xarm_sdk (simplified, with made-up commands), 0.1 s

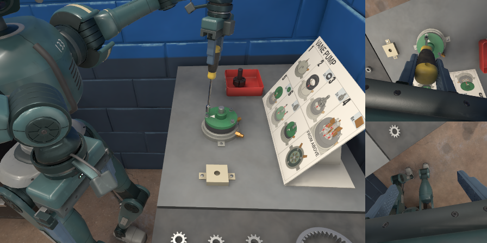R 365 -210 245, 0 0 -100, 0 -100 0, 110. L 429 318 273, -5 -14 -99, 20 97 -15, 32. Base. Camera 618 -360 636, -31 69 -66, 93 37 -6
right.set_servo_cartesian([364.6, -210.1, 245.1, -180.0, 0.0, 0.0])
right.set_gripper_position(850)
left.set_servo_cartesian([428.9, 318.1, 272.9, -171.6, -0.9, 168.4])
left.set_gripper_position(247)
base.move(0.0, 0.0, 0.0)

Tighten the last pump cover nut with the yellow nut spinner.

right.set_servo_cartesian([364.6, -210.1, 245.2, -180.0, 0.0, 0.0])
left.set_servo_cartesian([427.8, 319.1, 264.9, -171.6, -1.0, 168.4])
left.set_gripper_position(0)
